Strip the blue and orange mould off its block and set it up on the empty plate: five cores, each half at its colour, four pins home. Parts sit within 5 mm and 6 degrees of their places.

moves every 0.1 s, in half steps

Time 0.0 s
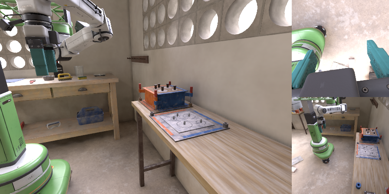C515 R421507372500600500529500404094e447462449

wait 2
Re500498500
Re503494500
Re504490501
R500502500e504488501
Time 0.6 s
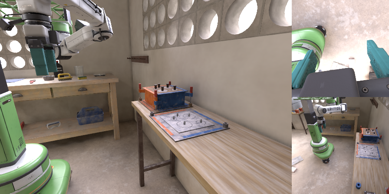C515 R421507372500600500530500404094e447461449

Re506488500
Re506484500
Re506482500
Re506482500
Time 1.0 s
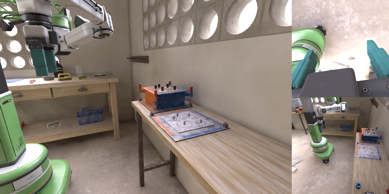C515 R421507372500600500529500404094e448457449

Re506480500
Re504480501
Re503482500
Re503484500
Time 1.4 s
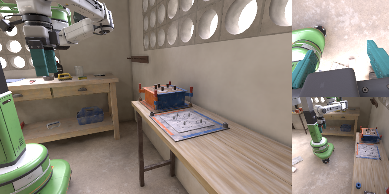C515 R421507372500600500529500404094e449453450

Re503484500
Re503486500
R500498500e503484500
Re503482500
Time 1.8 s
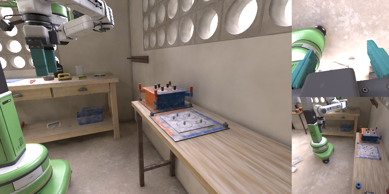C515 R421507372500600500530500404094e450450449

hold
Re501492501
R499498501
hold
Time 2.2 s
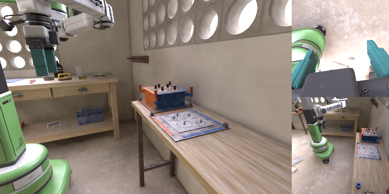C515 R421507372500600500530500404094e450448449

hold
hold
R501498516500500500460
R505500537499500501460
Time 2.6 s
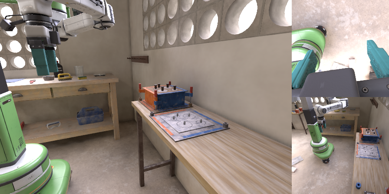C515 R421507373500600500529500404094e451448450

R510500571500500503460
R512500599500500503500e538500591
R513500618500500503460e539498612
R515500625499500504460e533500624
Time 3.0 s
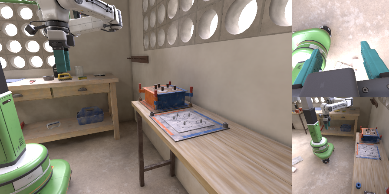C515 R424507395498600499529499404068e458448468

R515502628500500506461e524502629
R515500628500500506500
R515500628
R516500629501500504500
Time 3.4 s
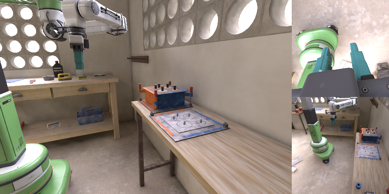C515 R427508422495600498529499404033e461449496

R516502629500500506500e482510645
R516502629500500506500e469510649
R515500628500500506500e455508649
R516502626
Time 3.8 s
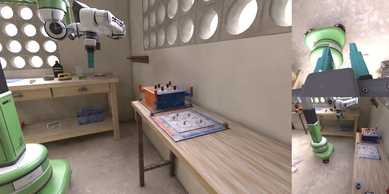C515 R431508449492600497529499404033e455452528

R516502626501500504500
R515502628501500504500
R515500628499500504500
R516500626499500504500e386508621
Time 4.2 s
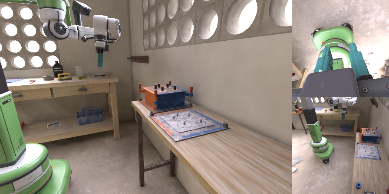C515 R434508476489599495529499404033e436455557

R516500626e381520601
R515500628501500504500e381560581
R515502628500500506500e381560567
R516504626e386538554
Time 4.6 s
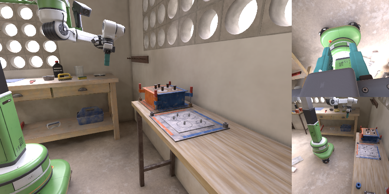C515 R437509503486599495529499404033e410465576

R516500621500500503500e399522539
R515500611500500503500
R511500584
R507500554501500501500
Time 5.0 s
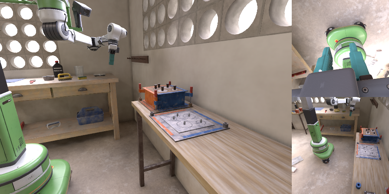C515 R439509524484599494529499404033e391468583

R504500524
hold
hold
R501500499
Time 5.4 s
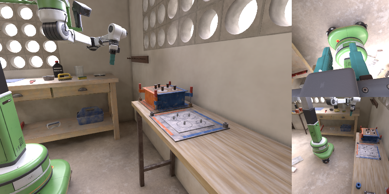C515 R440509526484598494529500404033e390467583

hold
Re501508499
Re506524494
Re507528493
hold
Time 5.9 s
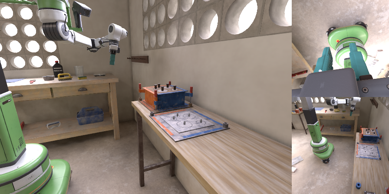C515 R440509525484598495529500404033e390471583

hold
hold
B503495500
B507487501
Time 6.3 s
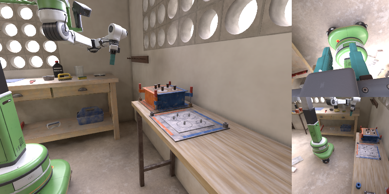C515 R440509525484599495529500404033e391472582

B512478502
B516470503
B520463503
B524457503
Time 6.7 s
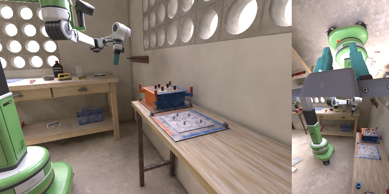C515 R448509518484599494530500405033e401472573

B527451504
B530447505
B531444505
B532442505
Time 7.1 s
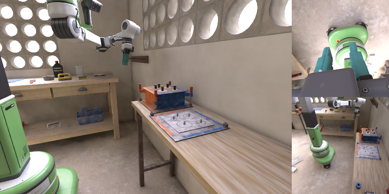C515 R469509500484598494531500405033e418472556

B533441505
B532441504
B531444504
B529447505
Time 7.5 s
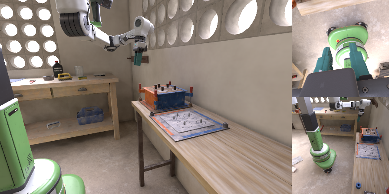C515 R490509482484598494533500405033e438472538

B527452504
B524457503
B520464503
B516471503
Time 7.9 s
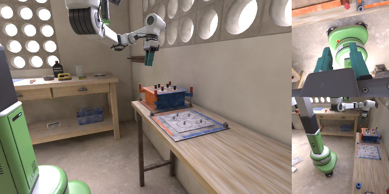C515 R505509469484598494534500406033e453472524

B511479502
B506487501
hold
hold
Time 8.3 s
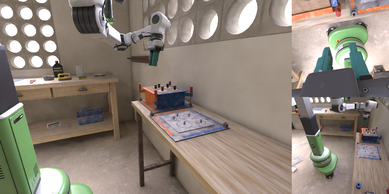C515 R510509465484598494534500406033e458472520

hold
hold
hold
hold
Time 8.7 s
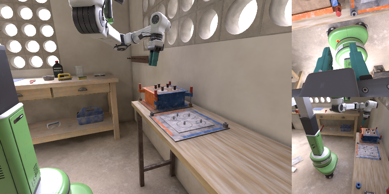C515 R510509465484598494534500406033e458472520

R507494504e500488503
R518490513e504468504
R538508530500500497500e501468504
R557532545503500494500e504490501
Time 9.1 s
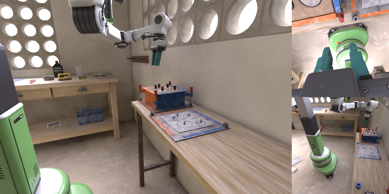C515 R514509468485599494534499406033e458467520

R573554555503500492500e511500497
R580566559504500490500e514502497
R582570565504500487500e520502495
R584570564506502486500e521512493
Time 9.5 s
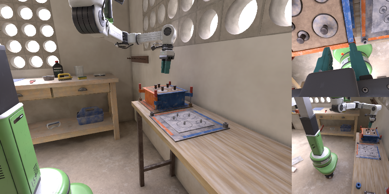C515 R532524483492600497534500406033e462467520

R582572562506502486500
R578574558504500487500
R563576548504500490500e524552482
R545572535e520546483
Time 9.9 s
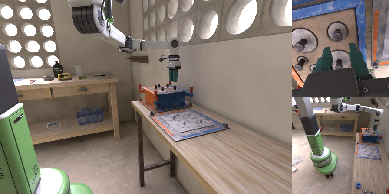C515 R546537493499600499534500406033e467475517

R525562517
R508552506
R500540500
R500530500
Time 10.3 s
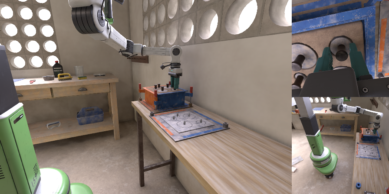C515 R549550496500600500534500406033e469481514

R501516499
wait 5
R500498500
hold
hold
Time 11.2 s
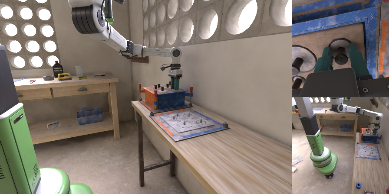C515 R549551495500600500533500406033e469483514

hold
R499498499500500500466
hold
hold
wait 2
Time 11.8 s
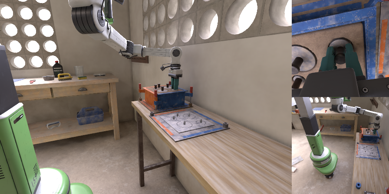C515 R549551495500600500533500406020e469483514

hold
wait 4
R500482500
R500462500
R500436500e501464510
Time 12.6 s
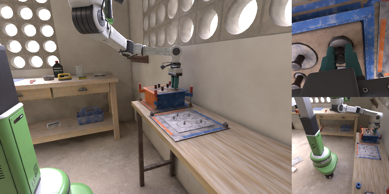C515 R549547495500600500534500406020e469481515

R500422500e500456511
R500414500e500454511
R500416500e498456510
R500416500e500454508
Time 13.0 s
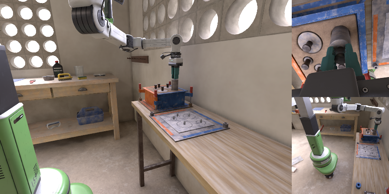C515 R549533495500600500533500406020e469472517

R501418496
R506430472
R511448445e530488491
R520480408e546510481
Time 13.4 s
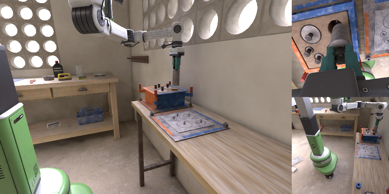C515 R550516490500600500533500406020e473465517

R528508385e561518471
R531528370e576520460
R529534369e576522455
R529538369e577524448
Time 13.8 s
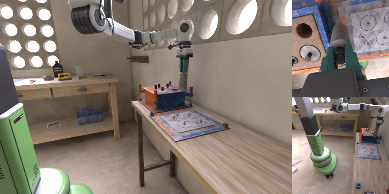C515 R556520468500600500534500406020e488469509

R529538369e580522439
R529536369e578522434
R529536372e573520429
R528540379
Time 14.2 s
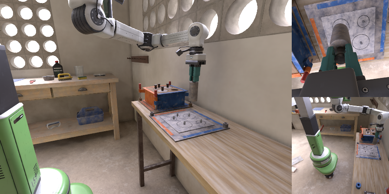C515 R563529437500600500534500406020e504474495

R525544390
R517542423
R508536459
R503520486
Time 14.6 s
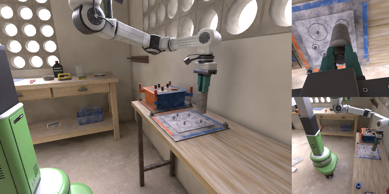C515 R566539420500600500534500406020e513480482

hold
hold
hold
R499510501
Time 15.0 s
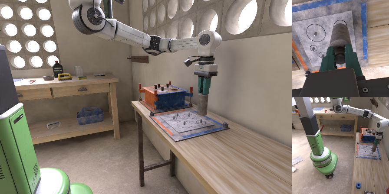C515 R567540419500600500533500406020e513480482

R500522500
R500530500e499512496
R500532500e497512497
R499530501e496512499
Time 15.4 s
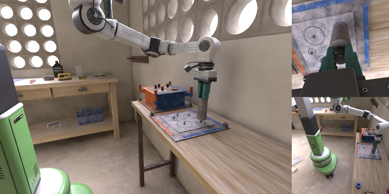C515 R567547419500600500534500406020e513483481

R499526501e496512499
R500520500e497508500
R500518500
R500510500
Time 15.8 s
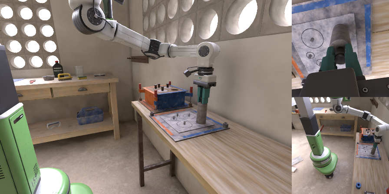C515 R567551419500600500533500406020e512485481

hold
hold
R500504500500500500514
hold
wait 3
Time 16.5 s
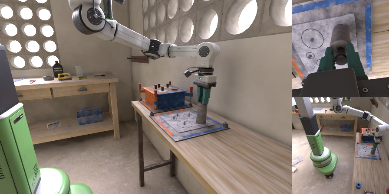C515 R567551419500600500533500406029e512485481

hold
hold
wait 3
R500490500
R500478500
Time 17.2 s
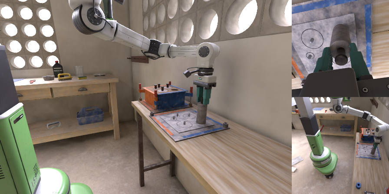C515 R567551419500600500533500406034e512485481

R499462501
R496452504
R487450521
R474458548
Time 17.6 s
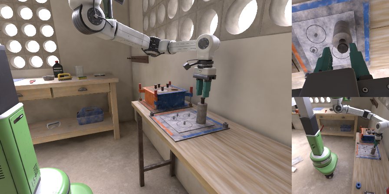C515 R566542421500600500533500406034e512482483

R457472580e448482570
R446486602e425488583
R438494612500500500500e409496585
R438498612e402502577
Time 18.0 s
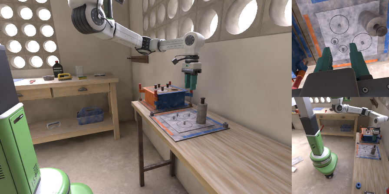C515 R557538438500600500533500406034e497479500

R437500613e400500569
R437500613e398492562
R437498613e394490555
R440500613e394490546
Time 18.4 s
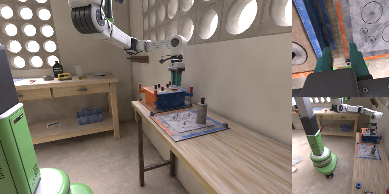C515 R542538465500600500533500406034e475478513

R440504613e395490538
R441506609
R450518590
R465534564
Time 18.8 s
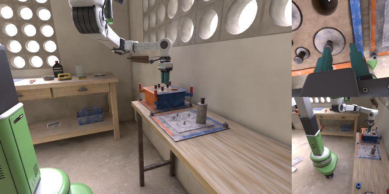C515 R530540487500600500533500406034e454478519

R482542534
R494544511
R499540499
R500530500e500510497
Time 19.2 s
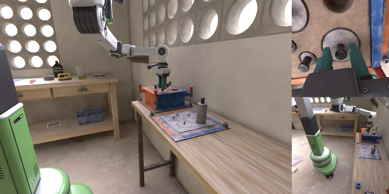C515 R527549491500600500533500406034e450483518

R500514500
R500504500
hold
hold
R500500500500500500466
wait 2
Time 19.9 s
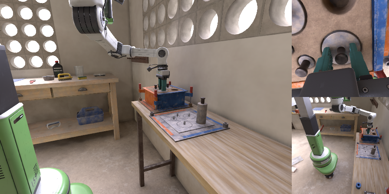C515 R528551491500600500533500406034e450483518

hold
hold
hold
hold
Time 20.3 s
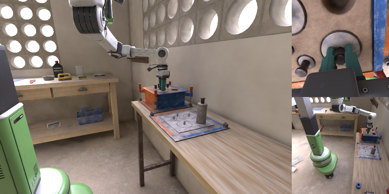C515 R528551491500600500533500406020e450483518

hold
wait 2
R500480500
R500460500
R500436500
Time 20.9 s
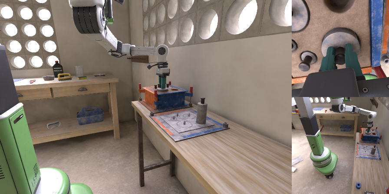C515 R527546491500600500533500406020e450481519

R499420499
R499412499e503452511
R500414500e504450510
R501416499e503454509
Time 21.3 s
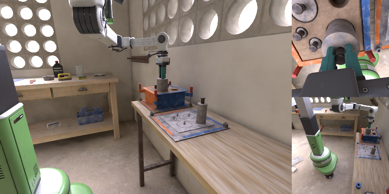C515 R527529491500600500533500406020e450472521

R501418496e507468504
R505430479e516478502
R511446456e533492496
R518472424e555492491
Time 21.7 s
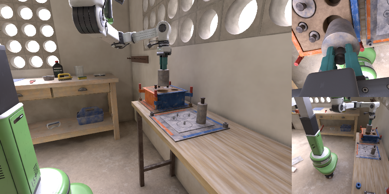C515 R529516487500600500533500406020e454467521

R525496396e572498486
R526514383e582510479
R526522383e588516471
R526526383e593516464
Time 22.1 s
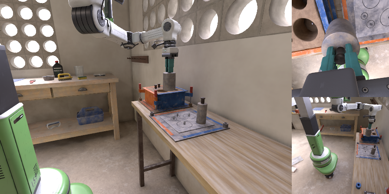C515 R535519461500600500533500406020e471469517

R526526383e593522455
R526526386e594524445
R526526386e592516442
R526530386
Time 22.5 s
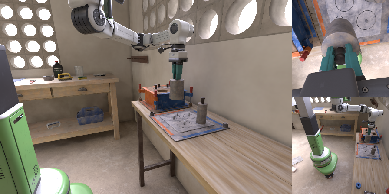C515 R540526436500600500533500406020e491473506

R525532387
R522544399
R517552417e551528440
R512546449
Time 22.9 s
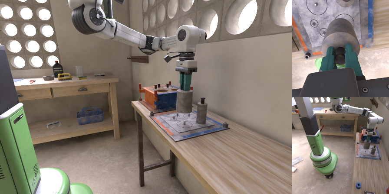C515 R545536417500600500533500406020e506479491

R506534477
R501518496
R500504500
hold
hold
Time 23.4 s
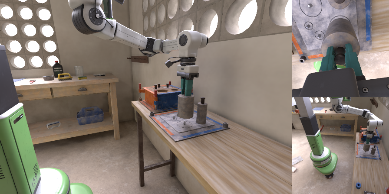C515 R545540415500600500533500406020e507482488

R500508500
R500520500
R499528501
R499530501
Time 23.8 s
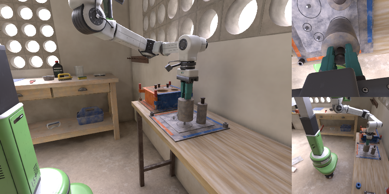C515 R545545415500600500533500406020e507484488

R500528500
R499526499
R499520499
R500516500e499504499
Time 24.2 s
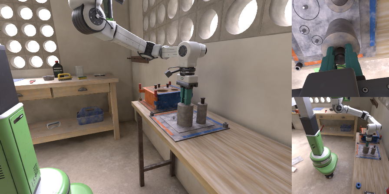C515 R545550415500600500533500406020e506488488

R500506500e500500500
R500500500e501498501
Re501498501
hold
